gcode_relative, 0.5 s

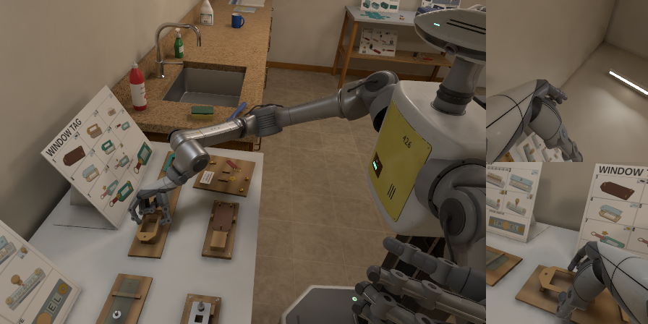R 736 -16 37, 4 47 -88, 100 -5 1, 30, tips 14 19 123, 16 83 125, 7 48 70, -11 45 63. L 341 427 492, 80 -60 4, -55 -75 -37, 104, tips 9 10 133, 25 -112 135, 7 -113 135, -11 -113 131. Base. Camera 508 642 765, -3 -80 -59, -100 -1 6

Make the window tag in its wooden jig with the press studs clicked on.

T1 G91 G1 X0.3 Y0.0 Z7.8 A0.0 B0.0 C0.0 S14.1
